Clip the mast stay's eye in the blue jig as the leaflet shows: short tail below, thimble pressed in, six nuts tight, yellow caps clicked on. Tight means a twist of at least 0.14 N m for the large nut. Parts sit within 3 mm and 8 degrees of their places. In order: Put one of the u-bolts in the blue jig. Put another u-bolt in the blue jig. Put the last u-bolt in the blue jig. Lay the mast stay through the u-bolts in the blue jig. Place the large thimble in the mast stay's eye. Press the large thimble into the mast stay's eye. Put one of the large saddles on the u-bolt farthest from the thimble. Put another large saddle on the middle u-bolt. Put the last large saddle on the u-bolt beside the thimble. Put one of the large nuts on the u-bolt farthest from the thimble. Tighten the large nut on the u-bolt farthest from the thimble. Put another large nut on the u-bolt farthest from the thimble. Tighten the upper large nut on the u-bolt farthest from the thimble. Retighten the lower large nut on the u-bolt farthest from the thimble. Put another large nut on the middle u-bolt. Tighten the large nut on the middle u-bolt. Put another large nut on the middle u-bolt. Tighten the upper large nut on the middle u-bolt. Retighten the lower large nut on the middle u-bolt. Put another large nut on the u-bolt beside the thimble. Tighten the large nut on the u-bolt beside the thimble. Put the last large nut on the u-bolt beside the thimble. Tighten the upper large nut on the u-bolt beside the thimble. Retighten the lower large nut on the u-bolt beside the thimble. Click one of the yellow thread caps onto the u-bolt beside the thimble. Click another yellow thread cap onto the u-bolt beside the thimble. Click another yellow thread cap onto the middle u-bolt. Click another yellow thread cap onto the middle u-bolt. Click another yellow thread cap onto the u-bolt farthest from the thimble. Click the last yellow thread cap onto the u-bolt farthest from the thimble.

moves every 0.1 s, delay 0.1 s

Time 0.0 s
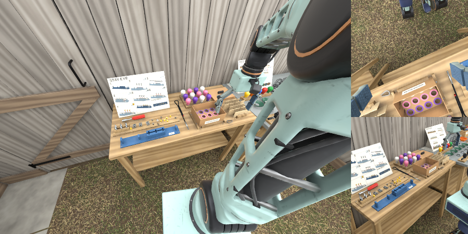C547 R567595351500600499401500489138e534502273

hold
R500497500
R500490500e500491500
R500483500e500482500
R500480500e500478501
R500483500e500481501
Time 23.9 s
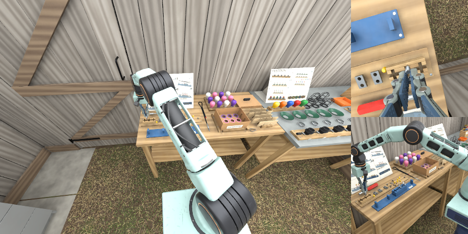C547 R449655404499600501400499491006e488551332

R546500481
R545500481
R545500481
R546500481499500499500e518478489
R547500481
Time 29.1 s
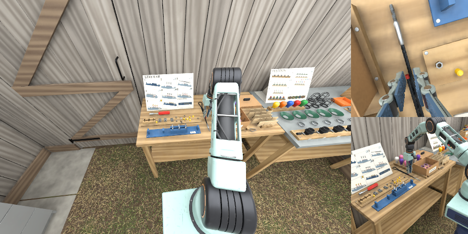C547 R563670417500600500400500492018e544554345

R500513495
R500515496501501500500
R500514498
R500510499
R500506500
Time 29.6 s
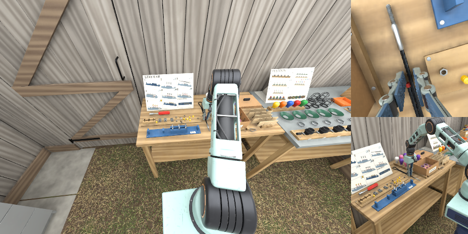C547 R563677415500600500400500494018e544556346

hold
R500501500
R500500500500500500482
hold
hold
hold
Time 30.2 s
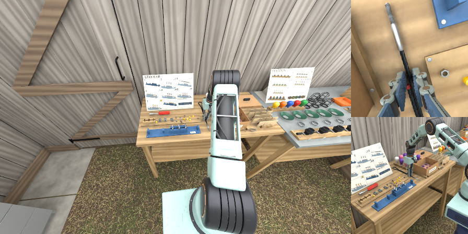C547 R563678416500600500400500494008e544557346

hold
hold
hold
hold
R500490500
R500479500
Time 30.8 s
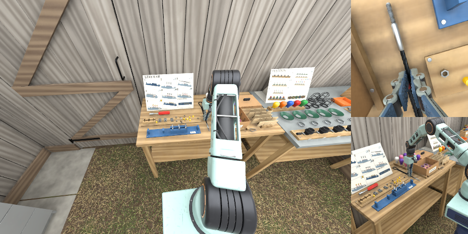C547 R563677415500600500400500494007e544556346

R499466501
R497461501501502500500
R491464503503506501500
R484473504504509501500
R478483507506513501500
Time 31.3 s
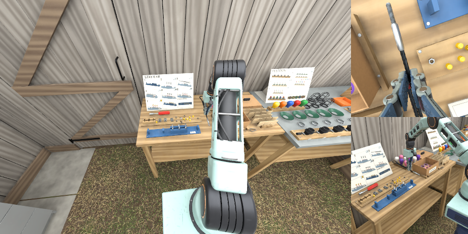C547 R559659417500600504400499502007e541545341

R474488508507516502500
R472490508508517503500
R472490508508516503500
R472490508508516502500e476489492
R472490508508516502500
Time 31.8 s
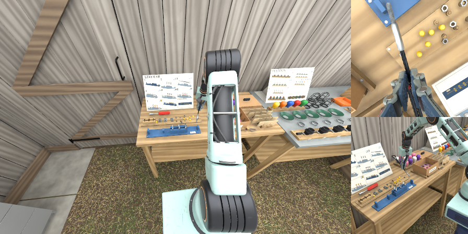C547 R544654421499598518406493532007e530537336

R471490508508517502500
R473490508508517502500
R473491506509515503500
R473491504510514503500
R475491501511513503500
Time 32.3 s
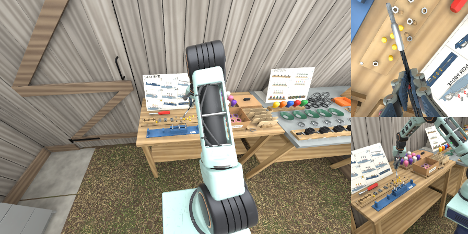C547 R531649425502595532419483556007e520533332

R475493498512513503500
R476494496513512503500
R477494494514511503500
R477494492515511504500
R477495491515510504500
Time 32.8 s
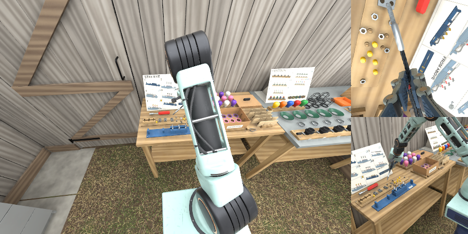C547 R518646423507584553435463567007e508527323

R478495491515510503500
R478495492515510503500
R479497489515509504500
R481500486515508506500
R482503483514505508500
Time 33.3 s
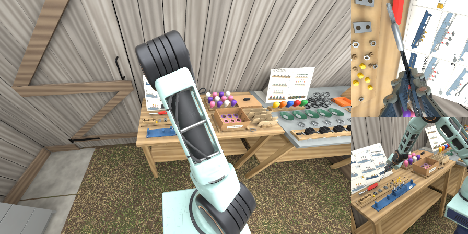C547 R505644417513565575453437562007e494526314

R483505480514503509500
R484507476514501510500
R484510473514499511500
R484512471514498512500e486521515
R485512472514498512500
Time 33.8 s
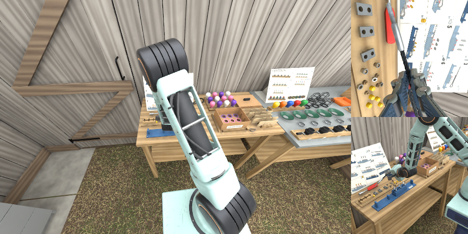C547 R497648405505547588468417546007e494529318

R485512471515498512500
R485512470515498512500
R485512470515498512500
R486512471515498512500
R488512472514498511500
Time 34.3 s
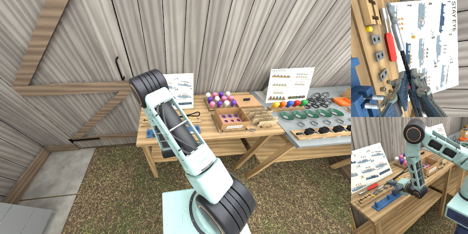C547 R488655387493519598490402518007e479556329

R490511475512498510500
R494506486507499506500
hold
R500499500
R500499500501500499500
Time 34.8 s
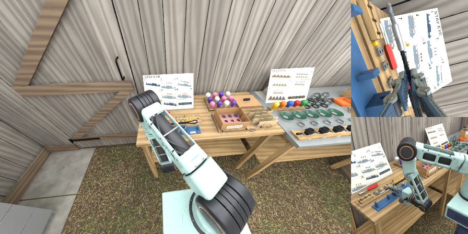C547 R485658380490507599500400508007e474569331

hold
hold
R501502500500501499500
R501505500e495504497
R500510499500501499500e489511493
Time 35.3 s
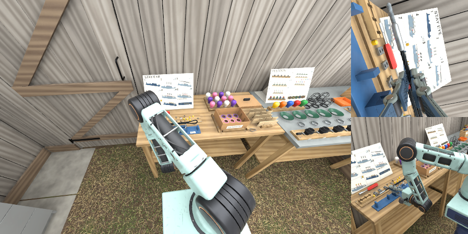C547 R485659380491507599499400507007e473571330

R500514499500502499500e484513490
R500516499e489518494
R501517500e495517500
R501516500
R500514500
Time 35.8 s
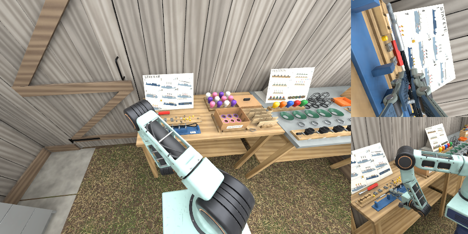C547 R485668380493507600499400507007e469580328

R499511499e496510498
R500508500e493506494
R500504501
hold
hold
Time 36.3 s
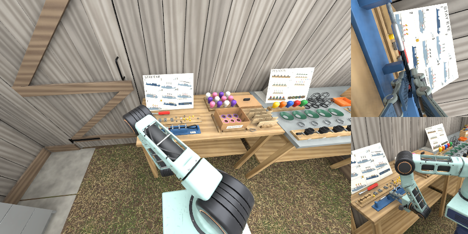C546 R485671380493506600499400506007e467583327

R500501501499500500510
hold
hold
R500500500
hold
